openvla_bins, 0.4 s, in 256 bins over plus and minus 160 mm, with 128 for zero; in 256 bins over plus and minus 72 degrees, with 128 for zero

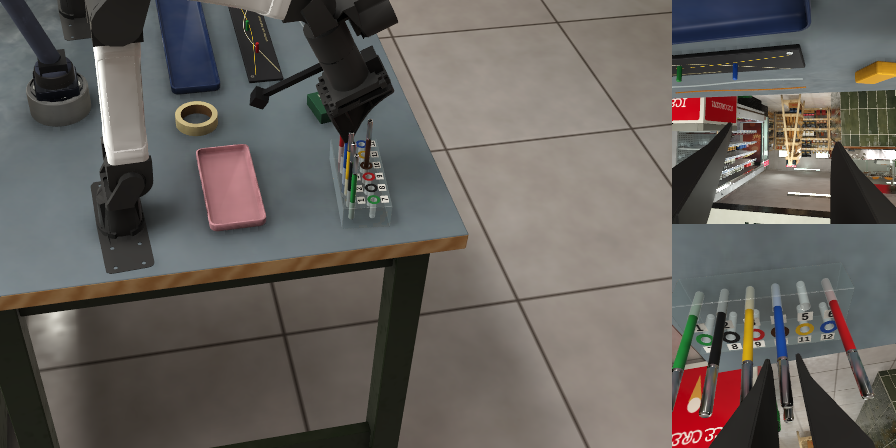R 12 -138 1455, 36 59 72, -24 -69 69, 19. L -278 -530 1850, 82 39 41, 9 -81 59, 75. Camera 1025, 5 -72 -70

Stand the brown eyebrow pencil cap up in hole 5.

132 106 106 129 129 128 64 128 128 128 128 128 128 255
